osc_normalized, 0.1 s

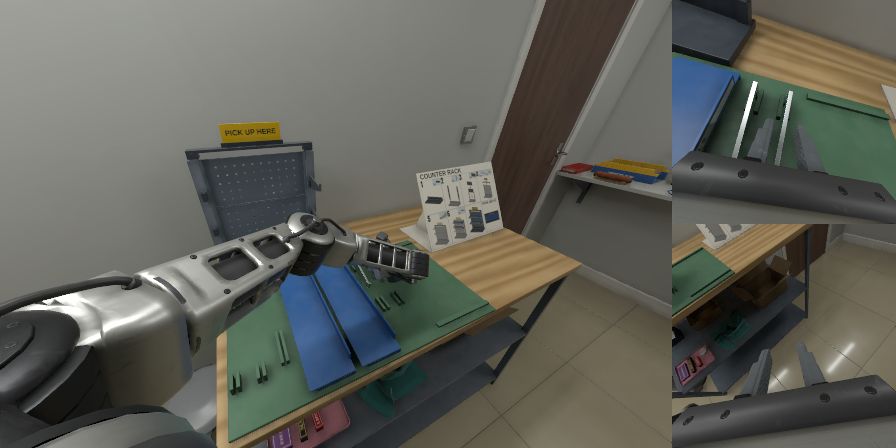R 392 -394 125, 67 32 -67, 42 -91 0, 35. L 645 265 40, 44 63 -64, 85 -53 5, 30. Base. Head 35 30. Camera 114 52 517, 71 50 -50, 57 -82 0

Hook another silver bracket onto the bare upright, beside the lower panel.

[0.000, 0.000, 0.000, 0.000, 0.000, 0.000, 0.36, 0.007, 0.014, -0.029, 0.000, 0.000, 0.000, 0.46, 0.000, 0.000, 0.000, 0.000, 0.000]
